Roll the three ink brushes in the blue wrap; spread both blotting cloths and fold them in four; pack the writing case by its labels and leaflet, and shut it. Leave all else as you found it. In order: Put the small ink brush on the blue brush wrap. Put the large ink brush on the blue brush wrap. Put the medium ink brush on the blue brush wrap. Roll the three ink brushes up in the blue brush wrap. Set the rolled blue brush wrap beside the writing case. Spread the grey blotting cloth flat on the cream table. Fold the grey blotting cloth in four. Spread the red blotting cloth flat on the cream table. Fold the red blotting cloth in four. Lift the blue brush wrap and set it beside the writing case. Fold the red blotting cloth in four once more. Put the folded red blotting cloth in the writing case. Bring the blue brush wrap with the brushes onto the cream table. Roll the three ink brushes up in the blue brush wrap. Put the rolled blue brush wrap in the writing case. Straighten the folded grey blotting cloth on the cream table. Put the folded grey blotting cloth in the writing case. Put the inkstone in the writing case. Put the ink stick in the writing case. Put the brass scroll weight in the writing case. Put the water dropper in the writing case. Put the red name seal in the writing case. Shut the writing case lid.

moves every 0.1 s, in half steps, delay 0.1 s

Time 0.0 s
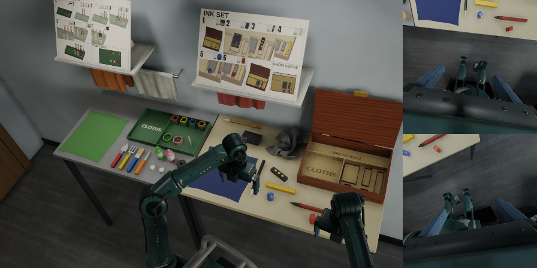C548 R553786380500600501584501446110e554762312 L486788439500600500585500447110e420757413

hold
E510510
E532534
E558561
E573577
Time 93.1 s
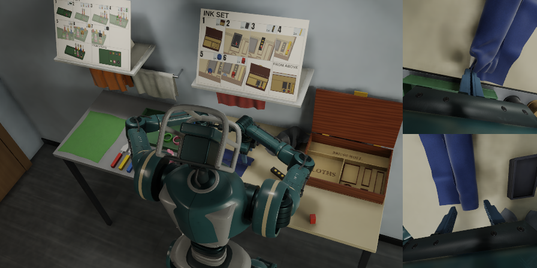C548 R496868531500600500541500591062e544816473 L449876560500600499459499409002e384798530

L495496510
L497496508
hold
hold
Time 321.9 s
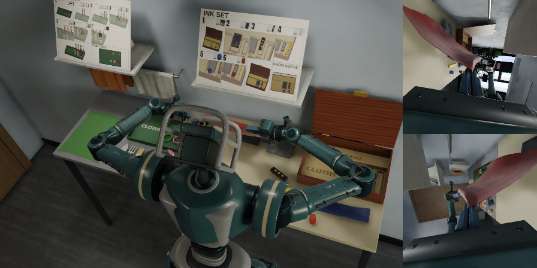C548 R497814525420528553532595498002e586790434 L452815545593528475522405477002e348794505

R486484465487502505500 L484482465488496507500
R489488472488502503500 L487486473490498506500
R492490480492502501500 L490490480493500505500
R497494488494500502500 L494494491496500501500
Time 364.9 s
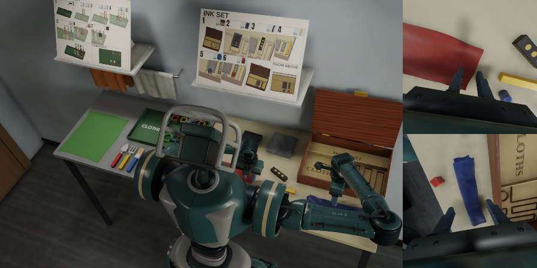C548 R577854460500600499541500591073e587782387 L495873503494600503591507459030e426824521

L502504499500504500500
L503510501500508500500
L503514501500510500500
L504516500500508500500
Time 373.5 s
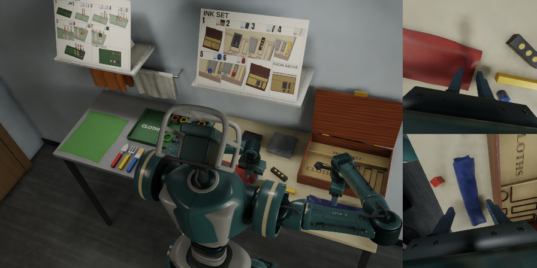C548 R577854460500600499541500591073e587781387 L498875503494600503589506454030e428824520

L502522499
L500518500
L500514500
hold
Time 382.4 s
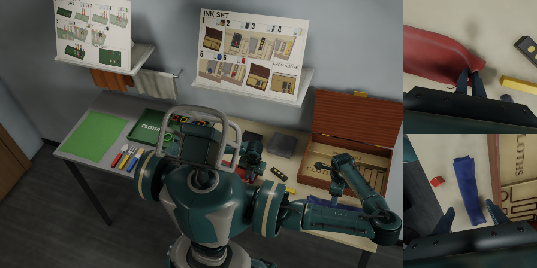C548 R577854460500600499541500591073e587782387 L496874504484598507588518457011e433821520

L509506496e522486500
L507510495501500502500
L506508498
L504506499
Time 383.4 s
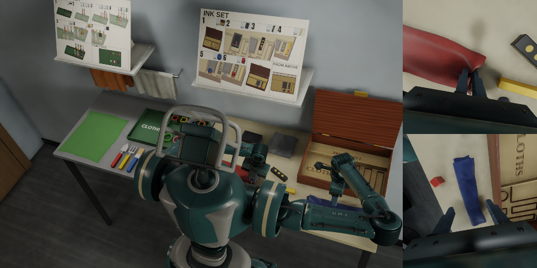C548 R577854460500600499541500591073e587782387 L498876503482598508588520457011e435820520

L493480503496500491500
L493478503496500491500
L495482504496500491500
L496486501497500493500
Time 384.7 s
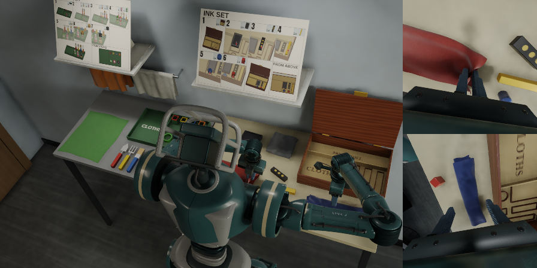C548 R577854460500600499541500591073e587782387 L497873504487599506589514457011e432820521

hold
L504500499500500500511
L504494499
L502490499499500496509
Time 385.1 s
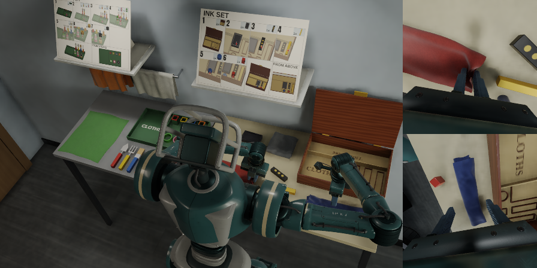C548 R577854460500600499541500591073e587782387 L498875503485599507589516457022e434820520

L498486501498500494500
L496482501498500494510
L494480502498500494500
L493482503498500494514
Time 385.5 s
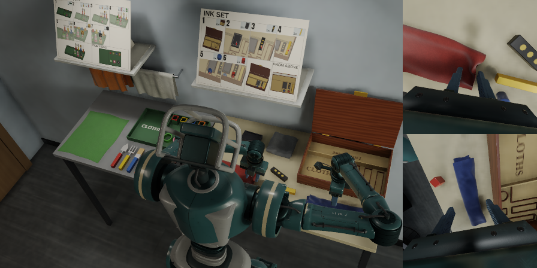C548 R577854460500600499541500591073e587782387 L498872503488599505589513456040e432819522

L490492506498500494500
L489500504498500494518
L487506505
L487506505499500496514
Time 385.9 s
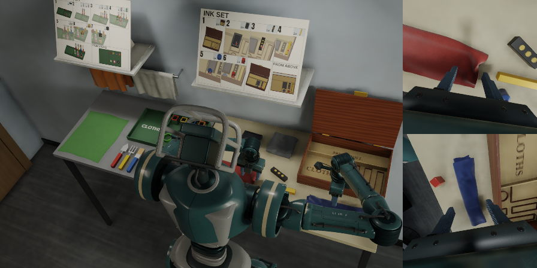C548 R577854460500600499541500591073e587782387 L496870504493600504590508456066e427820523

L489506504
L491504504
hold
hold
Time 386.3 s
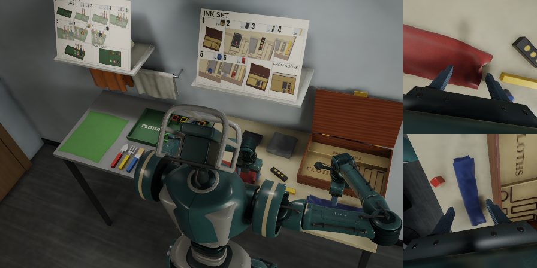C548 R577854460500600499541500591073e587782387 L494871505494600503590507456076e424820523

hold
L500510496
L498518490
L497522488
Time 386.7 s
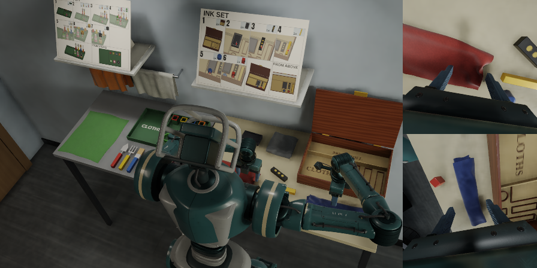C548 R577854460500600499541500591073e587782387 L494873504494600503590507456076e424821523

L498520490e497504499
L499520496
L500518500
L500514500
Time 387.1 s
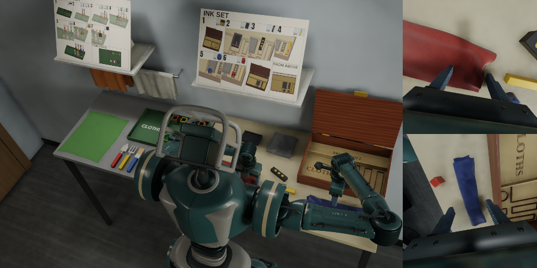C548 R577854460500600499541500591073e587782387 L493877503494600503590507456076e424822522

L499510498
hold
hold
L498506501498500501496
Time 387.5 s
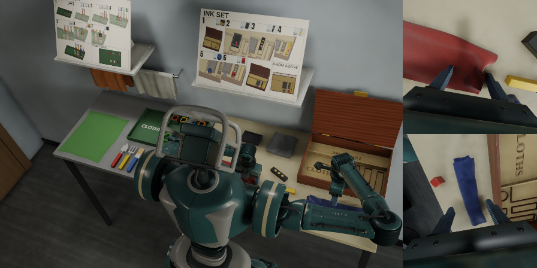C548 R577854460500600499541500591073e587782387 L493878503495600503590506456075e424823522

L496506501499500503490
L493504503
L489504504501500504493
L487504505
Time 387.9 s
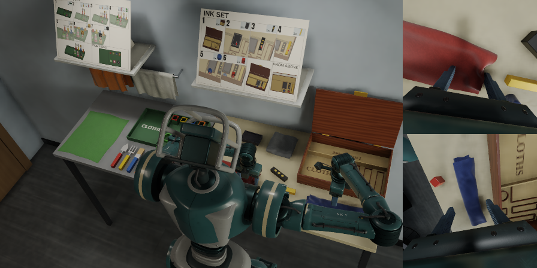C548 R577854460500600499541500591073e587782387 L493878503494600503590506456060e424823522

L487504505501500504493
L487504505
L488504507501500504493
L490504506501500504500
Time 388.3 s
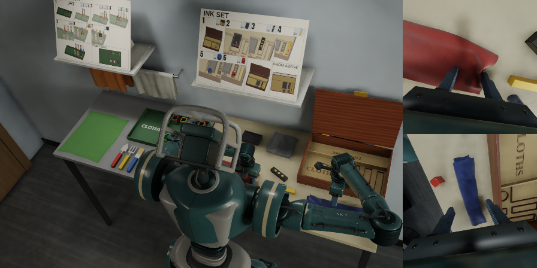C548 R577854460500600499541500591073e587782387 L491878504494600503589507456048e422823522

L490504506501500504497
L491504506501500504500
hold
hold
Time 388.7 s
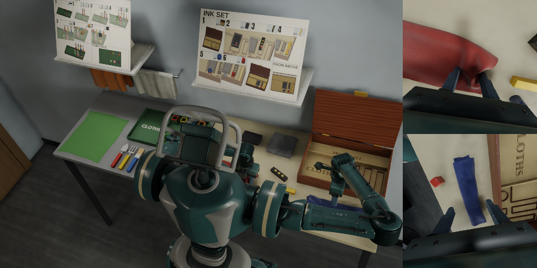C548 R577854460500600499541500591073e587782387 L491878504493600503589508455046e422822523

L494504502501498504495
L496504501502498506490
L500504500
L502504499501500504490
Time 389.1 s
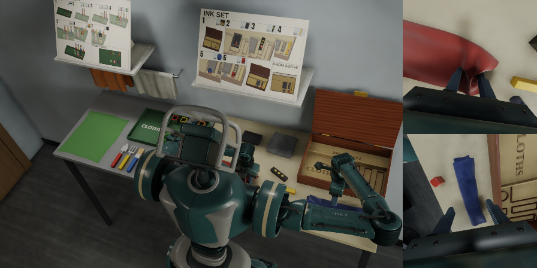C548 R577854460500600499541500591073e587782387 L491878504492600504589509456033e423822522

L504504499501500504500
L502504499502500506495
hold
L502504499501500504495
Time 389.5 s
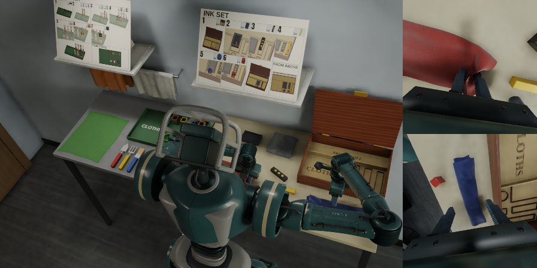C548 R577854460500600499541500591073e587782387 L492878504490599505589511456020e425822522

L502504499502500506500
L502504499502500506494
L502504499501500504500
L500504500501500504494
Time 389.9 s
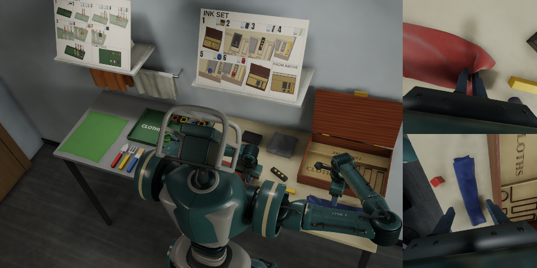C548 R577854460500600499541500591073e587782387 L492878503487599506589514456012e427822521

L502504499501500502494
L503502501
hold
hold
hold
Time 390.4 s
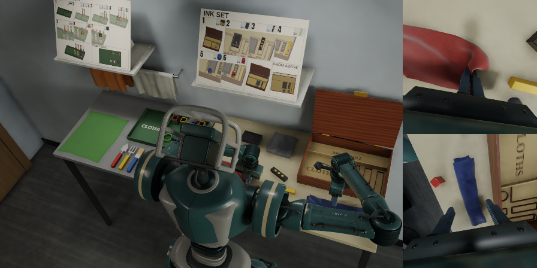C548 R577854460500600499541500591073e587782387 L492878503486599506588515456005e428822521

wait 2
L501494502499500498500
L499488503499500496500
L496480501498500494500
L496476501498500494500
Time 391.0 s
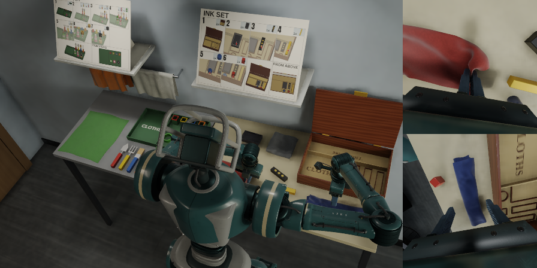C548 R577854460500600499541500591073e587782387 L492875503489599505589512456005e426822522

L494474502497500493500
L493474503497500493500
L487474505496500491500
L482472509496500489500
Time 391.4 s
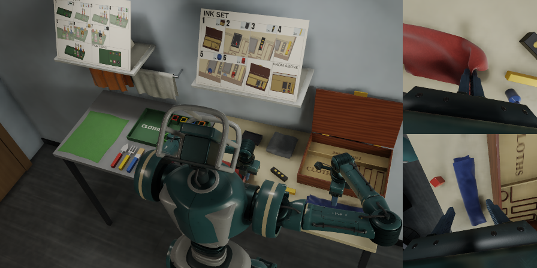C548 R577854460500600499541500591073e587782387 L490871504494600503589507456005e422820524

L475472512493500488500
L473470513492500486500
L475476512493500488500
L480482510496500491500
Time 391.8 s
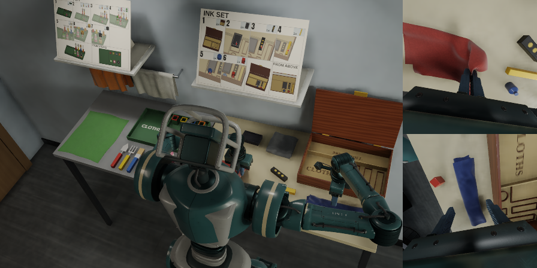C548 R577854460500600499541500591073e587782387 L485865507503600499590496456005e411819526

L489490504e481490505
hold
hold
hold
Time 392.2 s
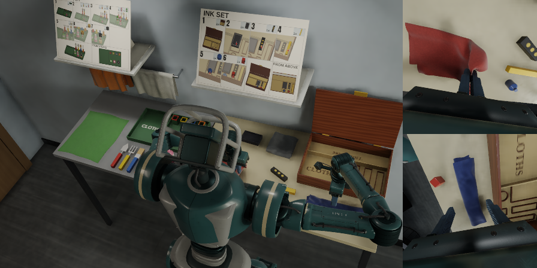C548 R577854460500600499541500591073e587782387 L484863507505600498589495456005e409817527

L491494506497500497500
L481488512494500491500
L470484516495500487500
L466484518495500487500
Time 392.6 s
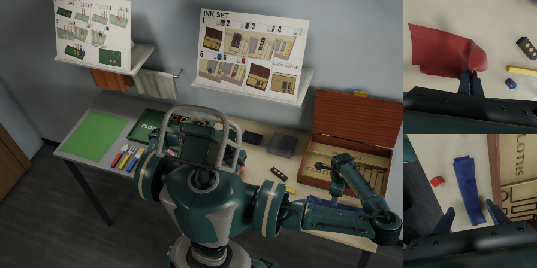C548 R577854460500600499541500591073e587782387 L480861509510599495589489456005e402817527

L465486520494500485500
L465488520492500486500
L465494520492500486500
L465500520494500485500
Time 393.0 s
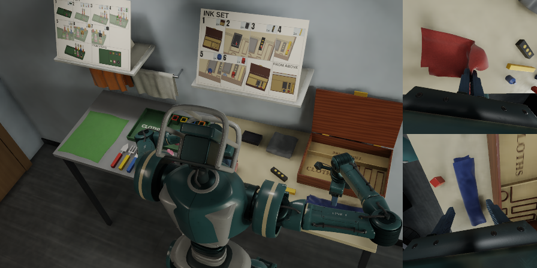C548 R577854460500600499541500591073e587782387 L473859513521597491587477457005e387815525

L465506520494502485500
L465508520494502485500
L465510520494502485500
L467512519494500485500
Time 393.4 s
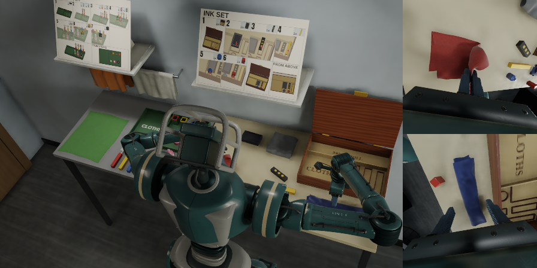C548 R577854460500600499541500591073e587782387 L466860518531594486584466457005e374813520

L468514517492500486500
L470516516492500486500
L472520515495500487500
L474522517495500487500
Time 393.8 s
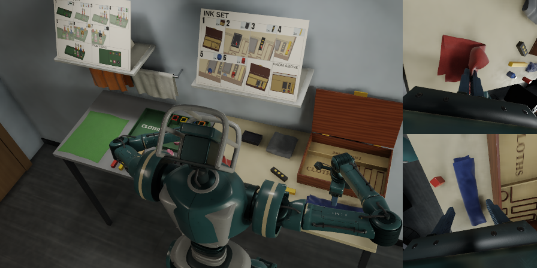C548 R577854460500600499541500591073e587782387 L459864521540590482580456459005e364811514

L478522515496500489500
L480522510496500491500
L485524506497500493500
L489524504
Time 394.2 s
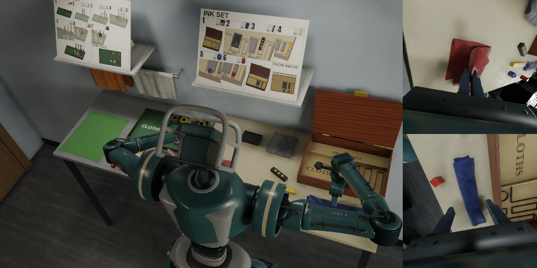C548 R577854460500600499541500591073e587782387 L455869523547586479576449460005e359810510

L491524506499500496500
L493524505
L493520503499500498500
L496516501499500498500
